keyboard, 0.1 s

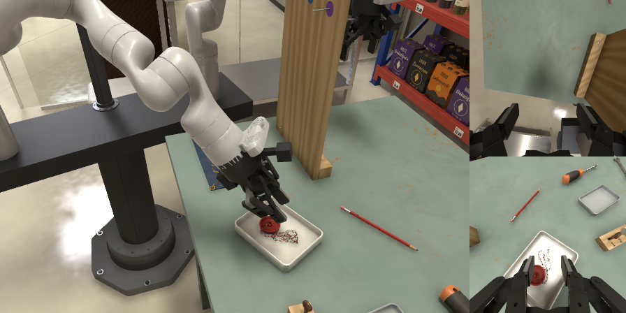R 80 526 499, 61 79 -13, -20 0 -98, 43. L 308 397 895, 0 100 0, -88 0 -47, 85. Camera 632, 0 63 77, 100 0 0

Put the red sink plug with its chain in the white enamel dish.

R> a5 r16 w1
